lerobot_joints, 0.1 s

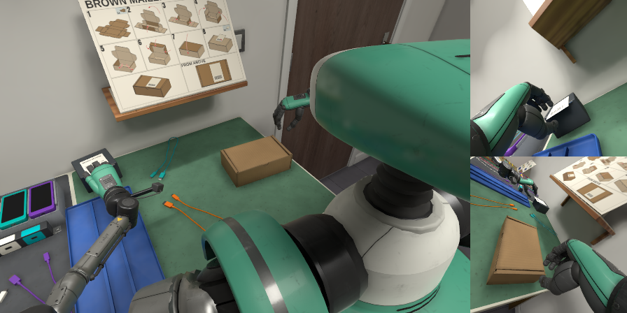R joints 83 60 -75 86 120 -54 -49, 576 -211 981, 10 22 -97, 45 86 25, 19, tips 15 27 124, 21 62 125, 4 61 125, -13 61 122, -28 63 109. L joints 45 71 -61 102 -33 -48 111, 628 402 944, 75 22 -62, -60 -17 -78, 29, tips 15 -25 125, 21 -69 126, 4 -69 126, -12 -70 122, -27 -72 109. Torso joints 251. Base. Camera -72 279 1502, 70 -32 -64, -43 -90 -2
{"right_j1.pos": 82.7, "right_j2.pos": 60.2, "right_j3.pos": -75.1, "right_j4.pos": 85.7, "right_j5.pos": 119.8, "right_j6.pos": -54.0, "right_j7.pos": -49.5, "right_grip.pos": 20, "right_thumb_x.pos": 15.4, "right_thumb_y.pos": 27.2, "right_thumb_z.pos": 124.5, "right_index_x.pos": 21.0, "right_index_y.pos": 61.9, "right_index_z.pos": 125.5, "right_middle_x.pos": 3.9, "right_middle_y.pos": 61.2, "right_middle_z.pos": 125.4, "right_ring_x.pos": -12.7, "right_ring_y.pos": 60.7, "right_ring_z.pos": 122.1, "right_little_x.pos": -28.1, "right_little_y.pos": 63.0, "right_little_z.pos": 109.4, "left_j1.pos": 45.3, "left_j2.pos": 70.9, "left_j3.pos": -60.8, "left_j4.pos": 102.3, "left_j5.pos": -32.9, "left_j6.pos": -47.6, "left_j7.pos": 110.6, "left_grip.pos": 31, "left_thumb_x.pos": 15.0, "left_thumb_y.pos": -24.6, "left_thumb_z.pos": 124.5, "left_index_x.pos": 21.4, "left_index_y.pos": -69.2, "left_index_z.pos": 125.8, "left_middle_x.pos": 3.7, "left_middle_y.pos": -68.9, "left_middle_z.pos": 125.5, "left_ring_x.pos": -12.3, "left_ring_y.pos": -69.6, "left_ring_z.pos": 121.7, "left_little_x.pos": -27.3, "left_little_y.pos": -71.6, "left_little_z.pos": 108.9, "t1.pos": 251.1, "forward.pos": 0.0, "left.pos": 0.0, "turn_left.pos": 0.0}

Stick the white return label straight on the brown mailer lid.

{"right_j1.pos": 81.9, "right_j2.pos": 59.4, "right_j3.pos": -74.0, "right_j4.pos": 83.1, "right_j5.pos": 121.9, "right_j6.pos": -56.0, "right_j7.pos": -53.9, "right_grip.pos": 11, "right_thumb_x.pos": 15.4, "right_thumb_y.pos": 32.2, "right_thumb_z.pos": 124.4, "right_index_x.pos": 21.0, "right_index_y.pos": 56.9, "right_index_z.pos": 125.5, "right_middle_x.pos": 3.9, "right_middle_y.pos": 56.2, "right_middle_z.pos": 125.4, "right_ring_x.pos": -12.7, "right_ring_y.pos": 54.7, "right_ring_z.pos": 121.1, "right_little_x.pos": -27.1, "right_little_y.pos": 57.0, "right_little_z.pos": 109.4, "left_j1.pos": 44.7, "left_j2.pos": 68.7, "left_j3.pos": -60.9, "left_j4.pos": 99.2, "left_j5.pos": -35.9, "left_j6.pos": -47.0, "left_j7.pos": 112.1, "left_grip.pos": 31, "left_thumb_x.pos": 15.0, "left_thumb_y.pos": -24.6, "left_thumb_z.pos": 124.6, "left_index_x.pos": 21.4, "left_index_y.pos": -69.2, "left_index_z.pos": 125.8, "left_middle_x.pos": 3.7, "left_middle_y.pos": -68.9, "left_middle_z.pos": 125.6, "left_ring_x.pos": -12.3, "left_ring_y.pos": -69.5, "left_ring_z.pos": 121.7, "left_little_x.pos": -27.3, "left_little_y.pos": -71.4, "left_little_z.pos": 108.9, "t1.pos": 251.2, "forward.pos": 0.0, "left.pos": -0.1, "turn_left.pos": 0.0}
